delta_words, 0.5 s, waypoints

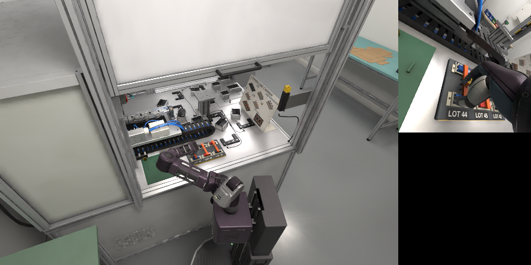R -53 1187 1024, 0 100 0, 1 0 100, 20, tips 12 15 104, 13 58 105, 6 36 62, -8 34 56, -18 33 50. Base. Camera 1252, 0 69 72, 100 0 0

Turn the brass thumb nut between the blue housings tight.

R right 8 away 22 tipaway 0 open 4t500500500i500508501m500500500r500500500l500500500
